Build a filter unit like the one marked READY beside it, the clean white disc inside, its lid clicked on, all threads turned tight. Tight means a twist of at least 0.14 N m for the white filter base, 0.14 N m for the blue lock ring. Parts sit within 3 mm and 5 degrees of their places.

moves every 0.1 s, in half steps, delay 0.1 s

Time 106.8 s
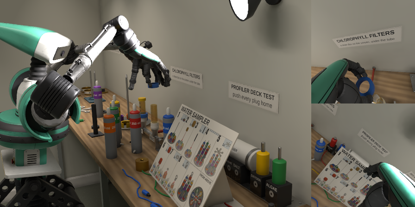C513 R491552566500600500591499541096t515488623i521606624m504606625r487607622l472604602e436542488 L495575688521597486444500417042t515483624i524427625m506425625r490458556l478458551e393537713

L500504497
hold
hold
L498514501492500499500
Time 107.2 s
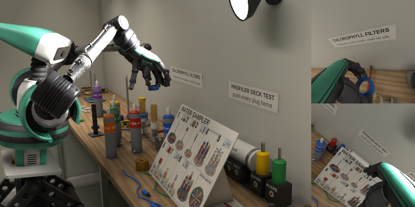C513 R491552567500600500591499541096t515488623i521606624m504606625r487607622l472604602e436542488 L495577687521597485442500419042t515483624i524427625m506425625r490458556l478458551e393537713

L497532502484500499500
L498554504476500497500
L499566506470500496500
L499562506474500498500
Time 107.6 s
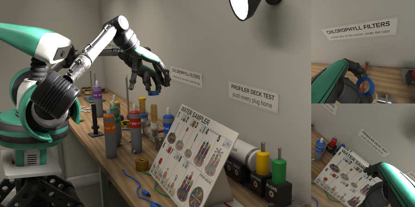C513 R491552566500600500591499541096t515488623i521606624m504606625r487607622l472604602e436542488 L494585686522594472442490419042t515483624i524427625m506425625r490458556l478458551e392542716

L498550504482500498500
L498534497e493514507
L500522493497500500500e500500500
L501514492
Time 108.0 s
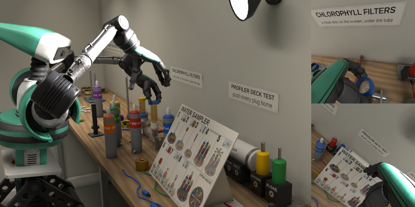C513 R491551567500600500591499541096t515488623i521606624m504606625r487607622l472604602e436542488 L494595686523590462442481421042t515483624i524427625m506425625r490458556l478458551e389548719

L501514492
L501514494508500501500
L500512497517500503500
L499510496530500504500
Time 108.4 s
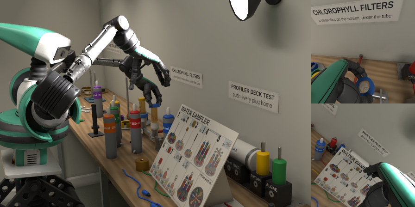C513 R491552567500600500591499541096t515488623i521606624m504606625r487607622l472604602e436542488 L494598685522591465442484420042t515483624i524427625m506425625r490458556l478458551e390548719

L501510494538500505500
L500508497530500504500
L500506500514500502500
hold
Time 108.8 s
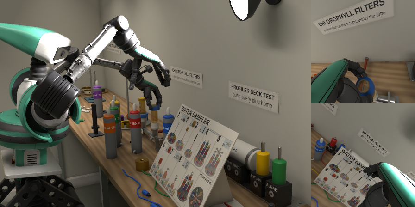C513 R492552566500600500591499541096t515488623i521606624m504606625r487607622l472604602e436542488 L494600685519597485442499419042t515483624i524427625m506425625r490458556l478458551e396545716

hold
hold
hold
L500510500
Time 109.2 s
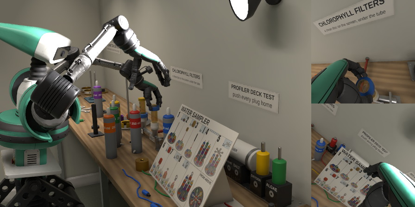C513 R491552567500600500591499541096t515488623i521606624m504606625r487607622l472604602e436542488 L494601685519597486442500419042t515483624i524427625m506425625r490458556l478458551e396545715

L500524500
L501542502e506510501
L501554502e512514499
L500554500e508516501
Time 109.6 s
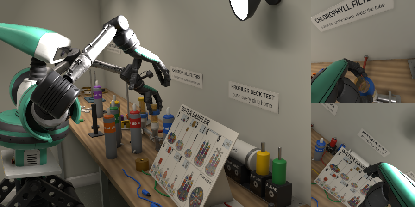C513 R491552567500600500591499541096t515488623i521606624m504606625r487607622l472604602e436542488 L495607686519597486442499419042t515483624i524427625m506425625r490458556l478458551e397546716

L498544501502500499500
L498534501
L500520500
L500512500
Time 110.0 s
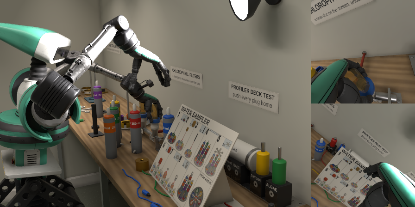C513 R492552567500600500591499541096t515488623i521606624m504606625r487607622l472604602e436542488 L494616686519597486442500419042t515483624i524428625m506425625r490458556l478458551e399550716

L500506500
L500506500
L500506500498504501500
L501506502498528501500
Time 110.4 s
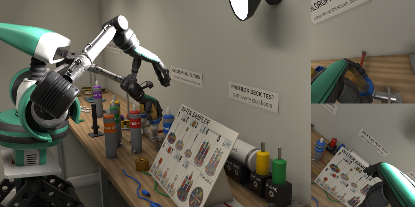C513 R491552566500600500591499541096t515488623i521606624m504606625r487607622l472604602e436542488 L494617686519597486442500419041t515483624i524429625m506425625r490458556l478458551e399550716

L503506500500552500500
L501506502500570500500e458510520
L503506500500580500500e462500515
L503506500500582500500
